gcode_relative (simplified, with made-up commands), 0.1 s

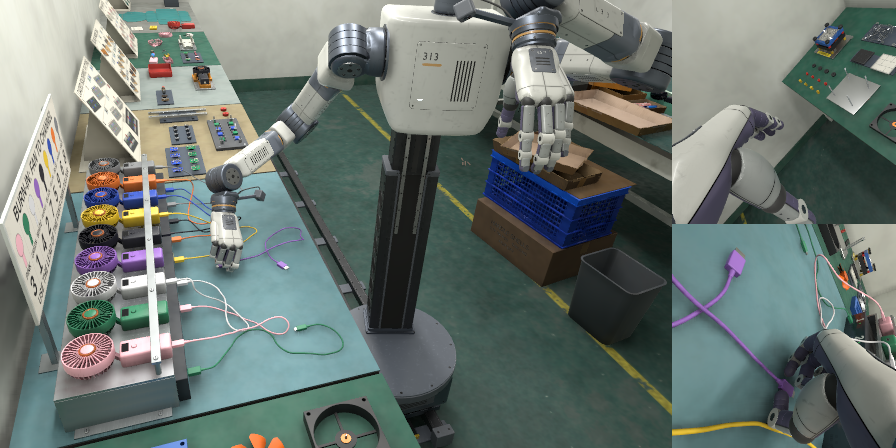R 258 -523 -2, 15 -29 -94, 89 45 0, 8, tips 17 31 107, 18 64 107, 6 43 75, -9 40 66, -21 39 60. L 606 -14 498, 0 0 -100, -100 0 0, 96, tips 15 12 123, 21 -106 124, 4 -106 125, -13 -107 122, -28 -104 102. Base. Camera 1285 -321 791, -84 6 -54, 4 100 5

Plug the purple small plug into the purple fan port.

T1 G91 G1 X0.3 Y-0.3 Z-0.3 A0.0 B0.0 C0.0 S3.9
T1 M100 (index) -0.1 -1.5 0.1
